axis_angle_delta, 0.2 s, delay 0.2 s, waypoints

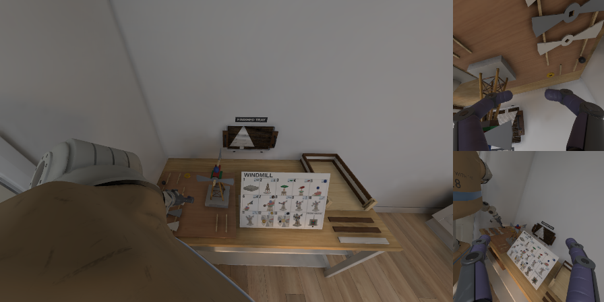R 382 -260 546, 5 100 -7, 96 -3 30, 126, tips 0 -74 146, 0 74 147. L 190 508 174, 50 39 -77, -51 86 10, 49, tips 0 33 130, 0 -32 131. Base. Head 48 41. Camera 69 62 814, 50 56 -66, 74 -67 0

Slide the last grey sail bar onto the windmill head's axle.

right position: 0.0 0.0 0.0; rotation: -0.46 -0.89 0.07 0.1
left position: -2.7 2.9 -3.5; rotation: 0.36 0.85 -0.38 27.4; gripper: 4.8; thumb: 0.0 0.0 0.0; index: 0.0 0.0 0.0
base: 0.0 0.0 0.0
head: -0.7 -0.1
